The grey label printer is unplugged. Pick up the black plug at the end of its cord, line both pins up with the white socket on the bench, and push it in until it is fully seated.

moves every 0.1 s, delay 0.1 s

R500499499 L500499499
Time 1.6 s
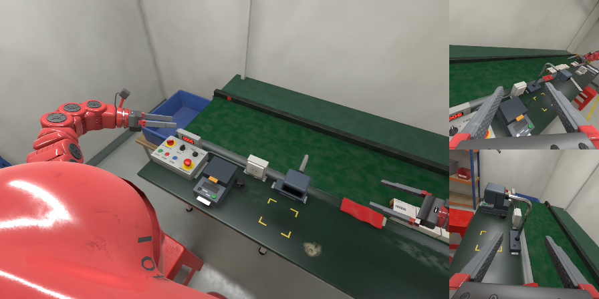C550 R622652331435538566563478575080e636598257 L455628388591534524537459417080e400598323

hold
L500498498e503508501
R499499498 Le505514501
Le507518501
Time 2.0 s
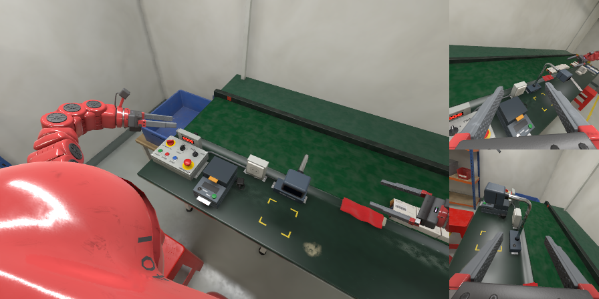C550 R622652331435538566563478575080e636599257 L455628388591534524537459417080e401600323

L501499499501500500472
L505501502507504503500
L510503504516508507500e509503511
L517505508527514511500e516506518
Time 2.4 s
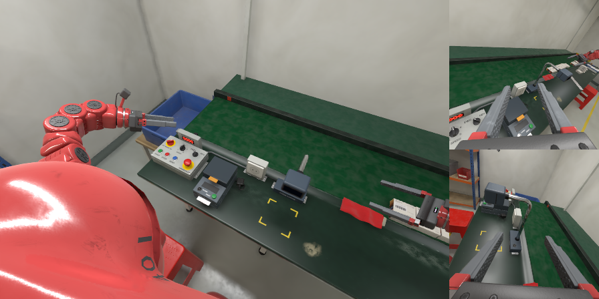C550 R622652331435538566563478575080e636599257 L456628389591535523535465413052e403604324

L523508510535519514500e522509523
R500498499 L527510512541523516500e528511525
L528513512543524518500
L529513512544525518500
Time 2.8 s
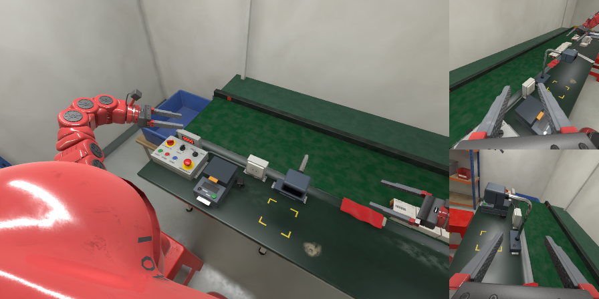C550 R622652331435538566563478575080e636598257 L463631392589541518517506402052e410606331

L528514511544526518500
L528515510544527517500
L529517509543528517500
L528518509543529516500
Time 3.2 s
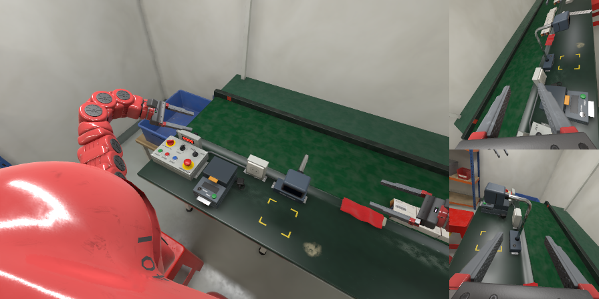C550 R622652331435538566563478575080e636598257 L472636396586550515485551415052e419609337

L528518509542530516500
L527519508541530516500
L527519506541531517500
L526520505541532517500
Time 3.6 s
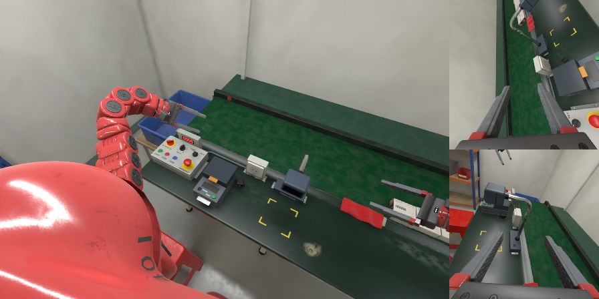C550 R622652330435538566563478575080e636598257 L479641399581557512457574448052e426610341

L526520504540532517500
L526521503539533516500
L525522502537534516500
L523522501537535517500
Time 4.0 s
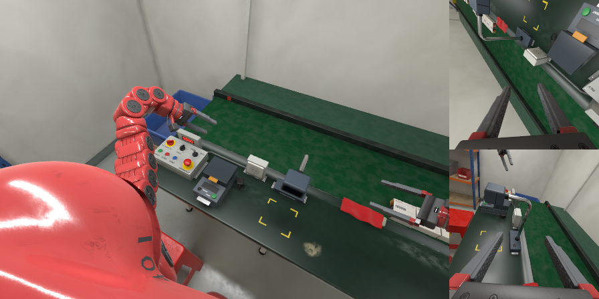C550 R622652330435538566563478575080e635598257 L488649401574567511432573507052e439613344

L523521499536536517500
L523521497535536517500
L522521497534537517500
L520520496533538517500
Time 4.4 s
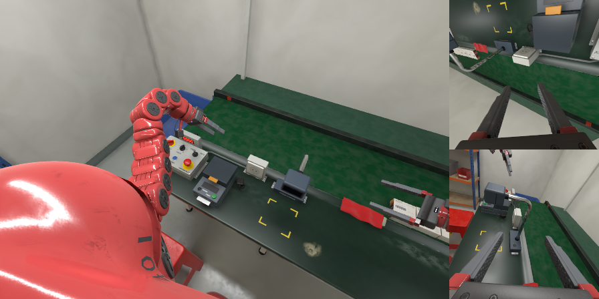C550 R622652330435538566563478575080e635598257 L495656400565575511434549557052e449617345

L520520494532538517500
L518519492530539518500
L518517491530539518500
L517516490528541519500
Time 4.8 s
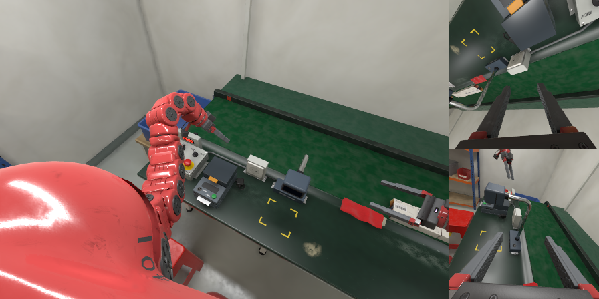C550 R622652330435538566563478575080e635598257 L501662399557581513455518587052e457620344

L516515489527541518500
L516514487526542519500
L515513486525542519500
L514510486524543519500
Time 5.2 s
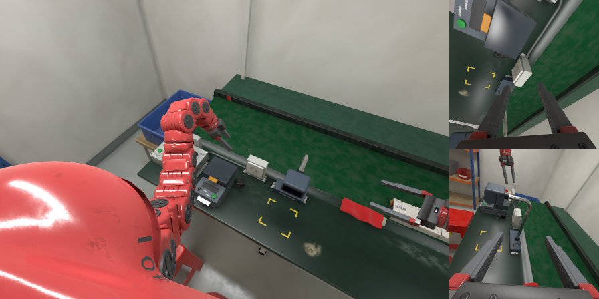C550 R622652330435538566563478575080e635598257 L506667395544588515502482598052e469624339

L514508486523543519500
L513507484522543520500
L512504484522544520500e513507486
L512502482521544520500e509505486
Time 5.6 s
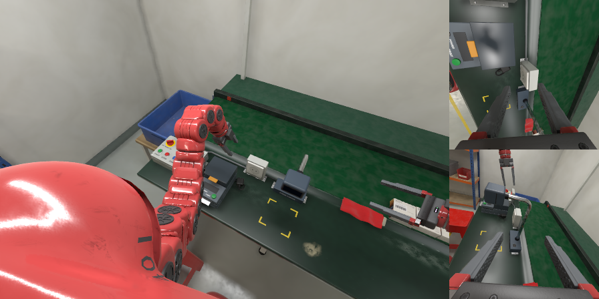C550 R622652330435538566563478575080e635598257 L511670391533592519550465579052e475627335

L511499482520545521500e501499488
L512497481519545521500e500496488
L511497479518545522500e501495487
L512493479517545522500e500492487
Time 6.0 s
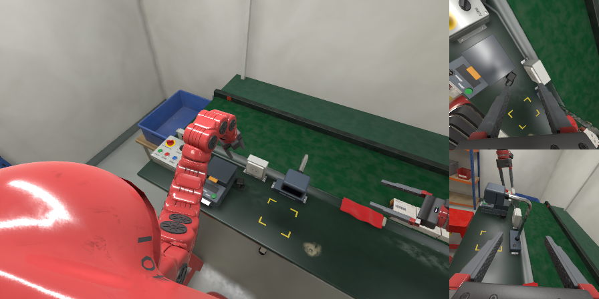C550 R622652330435538566563478575080e635598257 L514670385523594526587468538052e475627331

L512491478517544522500e496485489
L510491480514539520500e493481491
L508492482511533517500e492478493
L506493488507522511500e495482496
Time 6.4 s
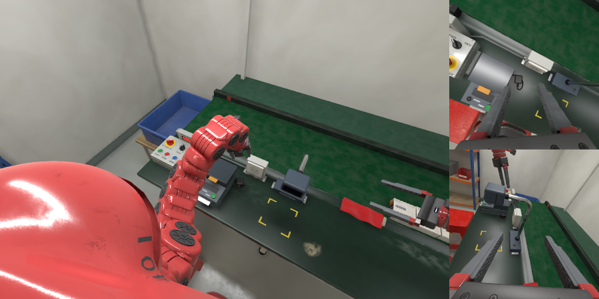C550 R622652331435538566563478575080e635598257 L517668379515593533599487493052e473623327

hold
L500497497501505502500
hold
hold
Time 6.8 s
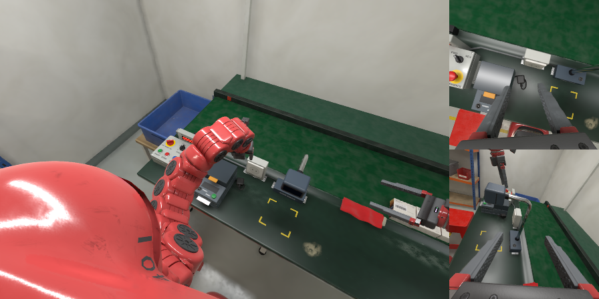C550 R622652331435538566563478575080e635598257 L519666378514593535598492482052e472619327

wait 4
L498498498
hold
hold
hold
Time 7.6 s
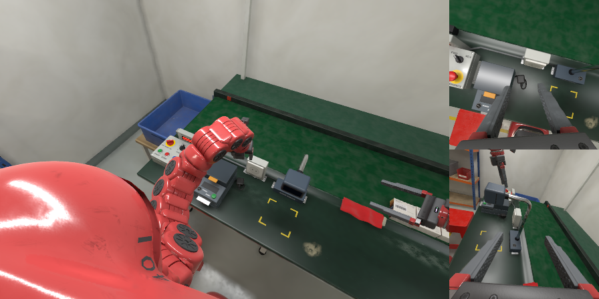C550 R622652331435538566563478575080e635598257 L518666378514593535598492482052e471619326

hold
R498500499 L499500500
R498505499e499510501 L499505500e502506500
R498512499e499518501 L499512499e502514500
R499521499e498528500 L499521499e502522500
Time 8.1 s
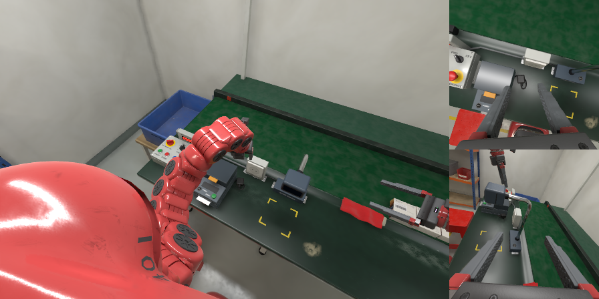C550 R622652331435538566563478575080e635599257 L518667378514593535598492482052e471620326

R499529499e498537500 L499529499e502529499
R499532499e498540500 L499532500e501531499
R498532499e498540500 L499532500e501532499
R498528499e498535500 L499528499e501530500
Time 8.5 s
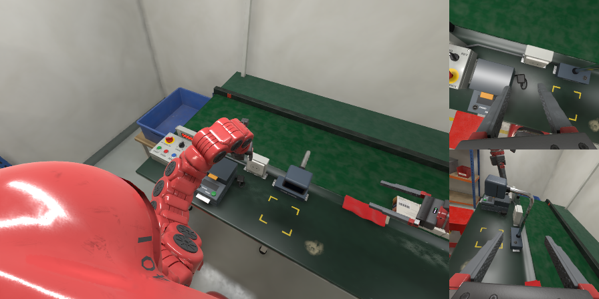C550 R622653330435538566563478575080e635602257 L518668378514593534598492482052e471622326

R498525499e499531501 L499526499e502527500
R499523499e499528501 L499524499e501525500
R499524499e499529501 L499524499e501525501
R498526500e499531501 L499526499e502527501
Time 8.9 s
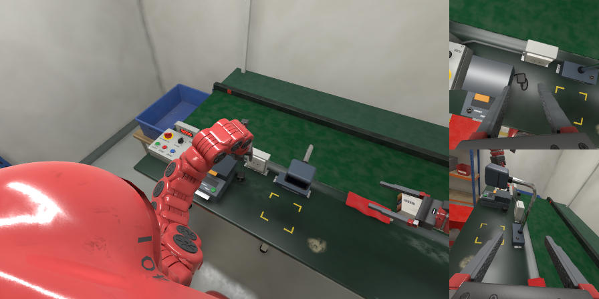C550 R622654330435538566563478575080e635602257 L518668378514593535598492482052e471622326

R498527500e499532501 L499527500e502528501
R498527500e499532501 L499527500e502529501
R499526499e500531500 L499526499e502529501
R499523499e501525501 L499523499e502528502
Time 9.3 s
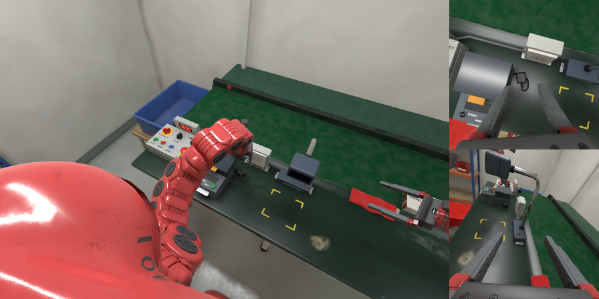C550 R622654331435538566563478575080e635602257 L518668378514593534598492482052e471622326

R499516499e501519501 L499517499e502522502
hold
R498502499
hold
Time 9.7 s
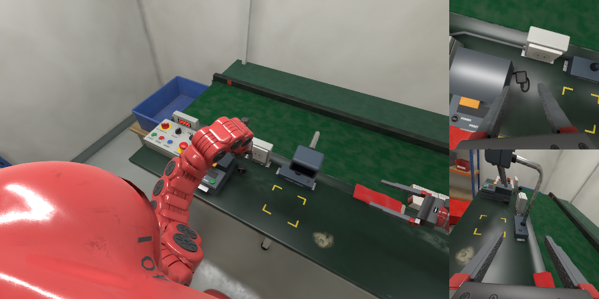C550 R622652331435538566563478575080e635598257 L518666377514593535598492482052e471620326

hold
R499499499
hold
hold
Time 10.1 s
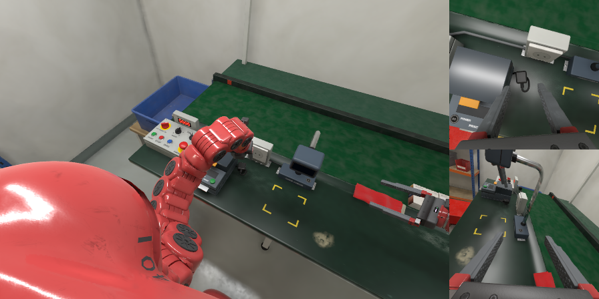C550 R622652331435538566563478575080e635598258 L518666378514593535598492482052e471620327

L500507502497500503496
L501515504494500507500
L503523507489500511500
L504526509486499514500
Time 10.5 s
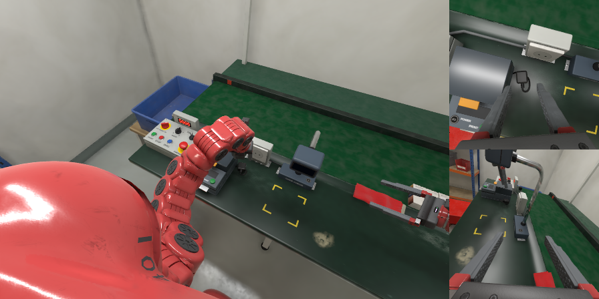C550 R622652331435538566563478575080e635598258 L519669379511594531598495482048e477620328

L504527509484499516500
L504528507484499516500e582491511
L503532504485499515500e580492510
L502539501487500513500e570494509
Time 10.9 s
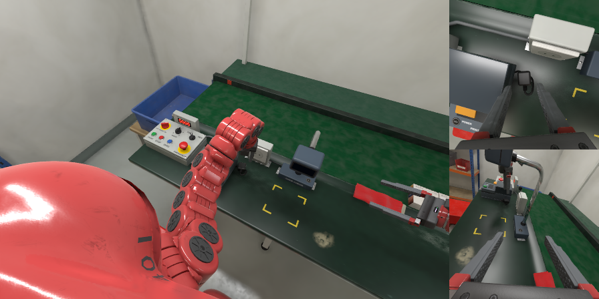C550 R622652331435538566563478575080e635598258 L519676382497598517598505483048e493617331

L500541499490501509500e549498509
L497539497493502504500e527502508
R498498499 L496531499496501500500
L496523499498501497500
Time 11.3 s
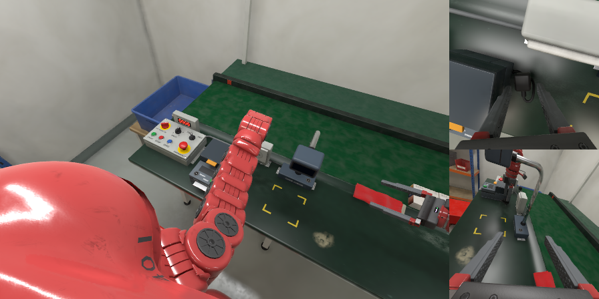C550 R622652330435538566563478575080e635598257 L520690383487599503597513482048e510616335

L497514500
L498508499
hold
hold
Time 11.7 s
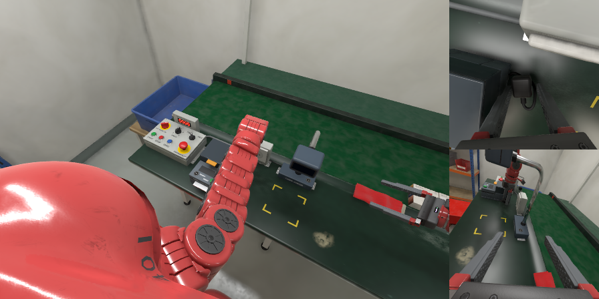C550 R622652330435538566563478575080e635598257 L519695383489599502598511481048e509618335

hold
L499499500
L500497502
L500496504
L500495504
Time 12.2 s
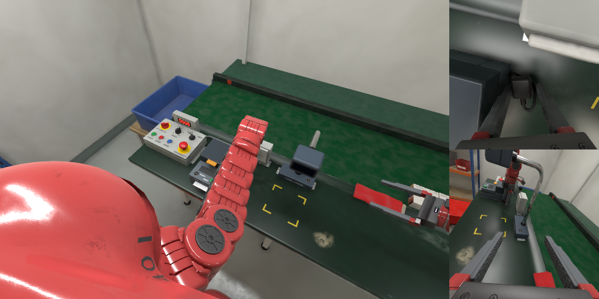C550 R622652331435538566563478575080e635598257 L520695383489599502598511481048e509618336

hold
hold
hold
hold
L499499499500500500460
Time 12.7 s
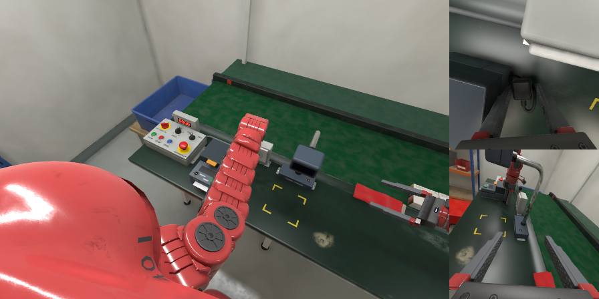C550 R622652330435538566563478575080e635598257 L520694384490599502598511481048e510616337

L499499499500500500460
L499499499500500500460
L499499499500500500460
L500500498500500500490
L500500498500500500490
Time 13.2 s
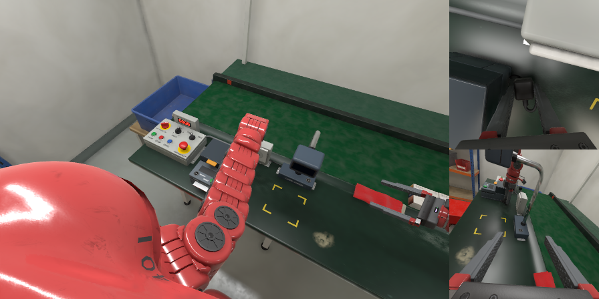C550 R622652330435538566563478575080e635598257 L520694384489599502598511481035e511616337

L500497499500500500490
L500491499
L500484500
L502476500
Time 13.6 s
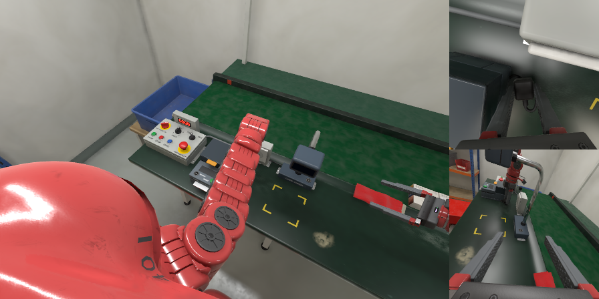C550 R622652330435538566563478575080e635598257 L520693384489599502598511481035e510616336

L505472502500500499500
L510471502
L512476503503502497500e508484498
L512482503509505495500e494500486
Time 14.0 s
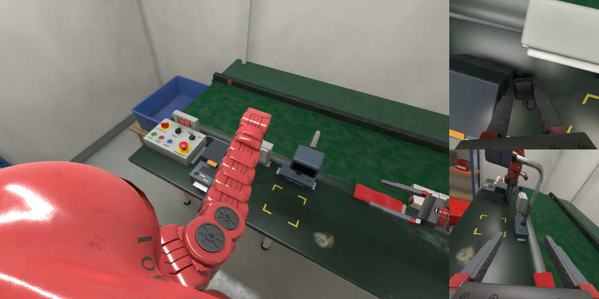C550 R622652330435538566563478575080e635598257 L522686385489599502598511481035e512612336

L511487502512507494500
L508491500510506495500
R498498499 L505493500
hold
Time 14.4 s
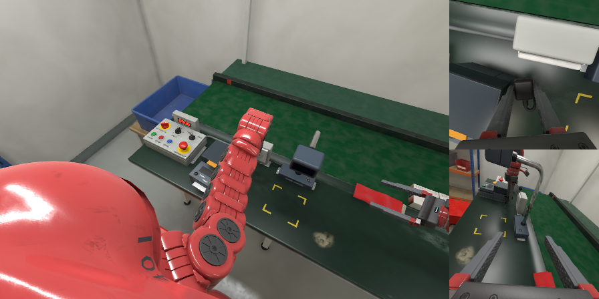C550 R622652330435538566563478575080e635598257 L525682386494599513597509476035e506616332

hold
R499499499
hold
L500497499503501498500
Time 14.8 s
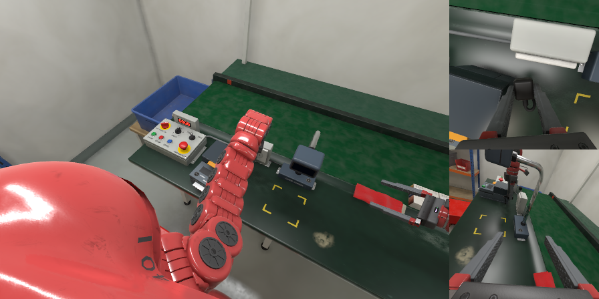C550 R622652330435538566563478575080e635598257 L525682386495599514597508476035e506616331

L502497501510503495500
L503497501516505492500
L504498500520507491500
L505499496521508490500
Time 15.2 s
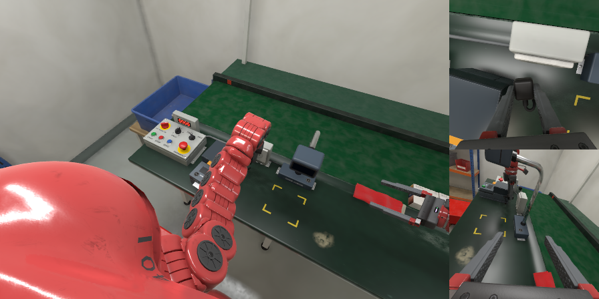C550 R622652330435538566563478575080e635598257 L526682387500597525596507474035e495621328

L506501495522507489500e449532478
L506501496522507488500e452531476
L506501496522507488500
L505500498523506488500
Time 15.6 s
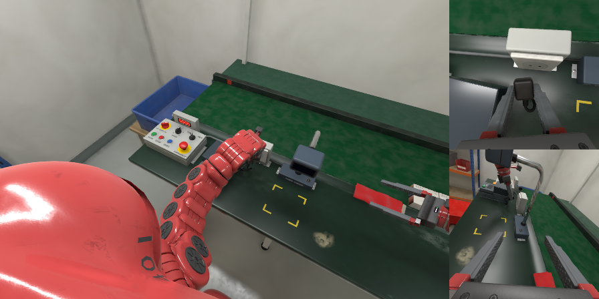C550 R622652331435538566563478575080e635598257 L528682386512588547595504468035e480630321

L503501498523506488500
L504500498523506488500e468531469
L504500498523506488500e472534468
L504500498523505488500e477536467
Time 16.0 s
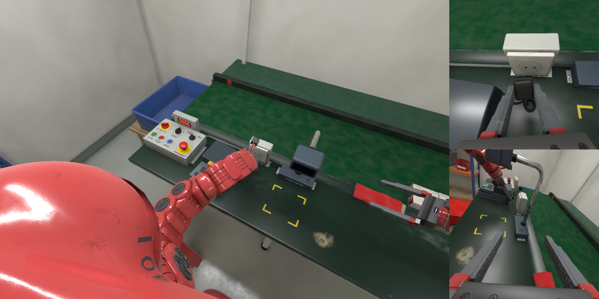C550 R622652331435538566563478575080e635599257 L529683386524574563593502463035e472636315

L503499499524505488500e480535468
L502500499524505488500
L502500499524505488500
L501500499524505488500
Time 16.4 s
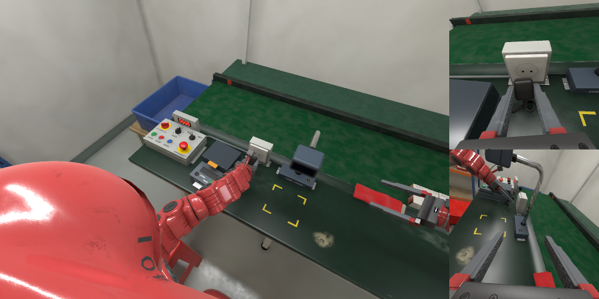C550 R622652331435538566563478575080e635599257 L530683386536550579591500458035e464650302

L500500499524504489500
L500502498523504490500
L501504497520503491500
L503503496518504492500
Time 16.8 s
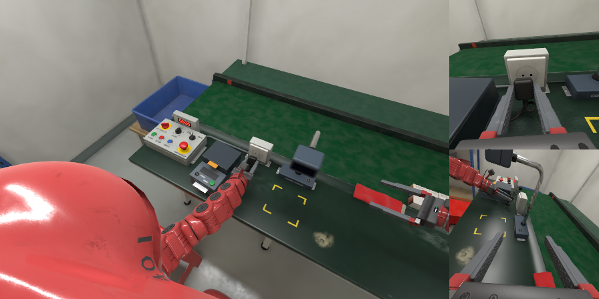C550 R622652331435538566563478575080e635599257 L530683387543528586590499456035e465661293

L503502498516503493500
L505497500515504493500
L504494502513503494500
L503492503510502495500
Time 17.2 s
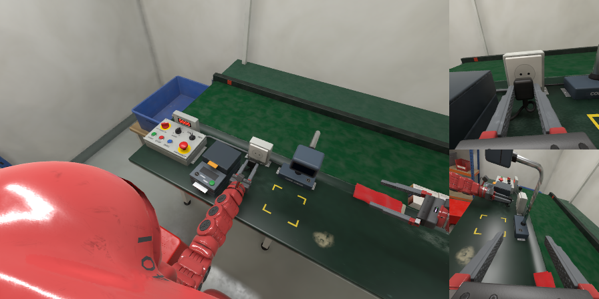C550 R622652331435538566563478575080e635599258 L531685385547507588588500452035e482671279

hold
hold
hold
hold
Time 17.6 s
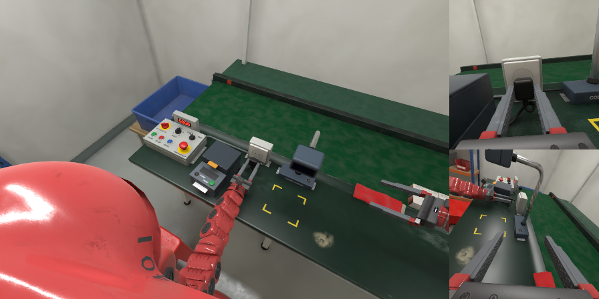C550 R622652331435538566563478575080e635599257 L532684386549500587587500451035e485671279

hold
L499498502
L499498503501500500500
L500497505502500499500
L501496507503500499500
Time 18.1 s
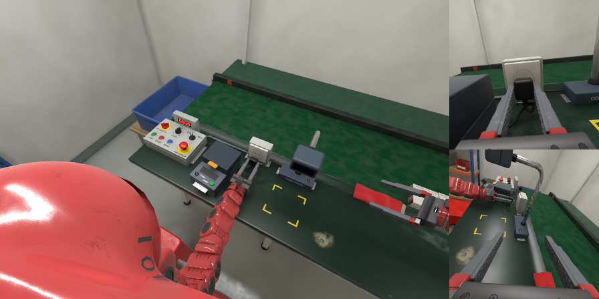C550 R622652331435538566563478575080e635599257 L532684386549500587587501451035e485671280

L502496508
L502496508502500499500
L502496508502500499500
L503496507
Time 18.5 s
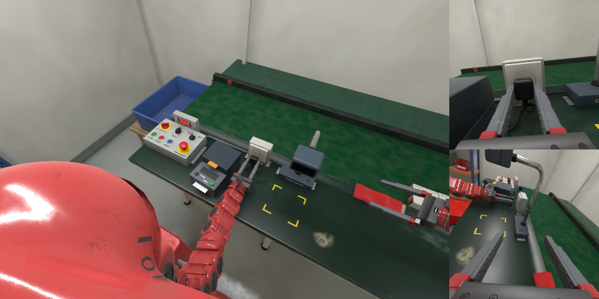C550 R622652331435538566563478575080e635599257 L533683389548498587588501452035e486670283

L504496507
L504497507
L504497507
L505498508
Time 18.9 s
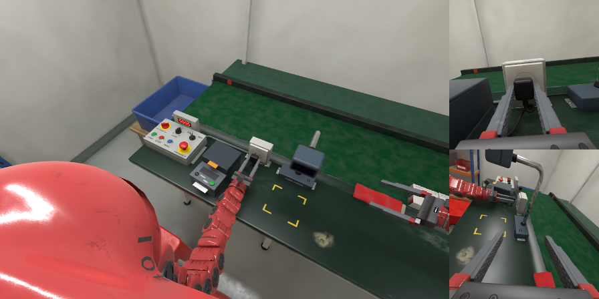C550 R622652331435538566563478575080e636599258 L534683390549497587587501451035e487670285

L505498510
L505499511
L504499510
L504499510
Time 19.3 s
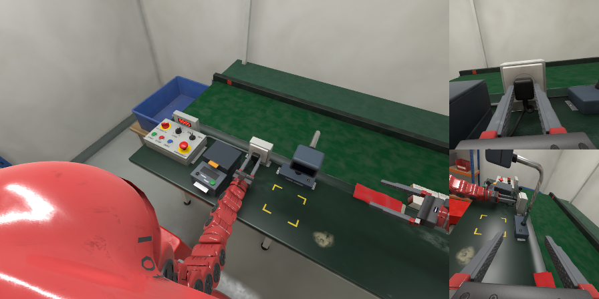C550 R622652331435538566563478575080e635599258 L535683392549496587587501451035e488669287

L504499510
L504499511500500500500
L505499513
L505499513
